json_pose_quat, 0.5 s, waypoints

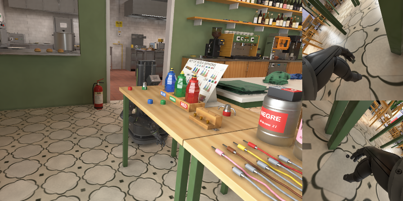R 464 -50 145, 0 0 -100, 76 65 0, 50, tips 12 8 105, 20 71 105, 5 71 105, -8 34 55, -18 33 50. L 512 381 175, 0 0 -100, -95 30 0, 50, tips 13 -8 105, 20 -70 105, 5 -71 105, -8 -34 55, -18 -33 50. Base. Camera 2064 -895 1123, -88 39 -28, 40 92 5
{"right": {"position": [0.464, -0.050, 0.145], "rotation": [0.001, 0.420, 0.907, 0.000], "gripper": 0.050, "thumb": [0.012, 0.008, 0.105], "index": [0.020, 0.071, 0.105], "middle": [0.005, 0.071, 0.105], "ring": [-0.008, 0.034, 0.055], "little": [-0.018, 0.033, 0.050]}, "left": {"position": [0.512, 0.381, 0.175], "rotation": [0.002, 0.592, -0.806, -0.001], "gripper": 0.050, "thumb": [0.013, -0.008, 0.105], "index": [0.020, -0.070, 0.105], "middle": [0.005, -0.071, 0.105], "ring": [-0.008, -0.034, 0.055], "little": [-0.018, -0.033, 0.050]}, "base": [0.000, 0.000, 0.000]}

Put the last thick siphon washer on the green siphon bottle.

{"right": {"position": [0.588, 0.023, 0.071], "rotation": [-0.002, 0.411, 0.912, 0.001], "thumb": [0.012, 0.008, 0.104], "middle": [0.005, 0.070, 0.105], "ring": [-0.008, 0.033, 0.055], "little": [-0.018, 0.033, 0.049]}, "left": {"position": [0.512, 0.381, 0.174], "rotation": [0.002, 0.592, -0.806, -0.002], "thumb": [0.012, -0.009, 0.105], "index": [0.020, -0.071, 0.105], "middle": [0.006, -0.070, 0.106], "little": [-0.017, -0.032, 0.049]}}
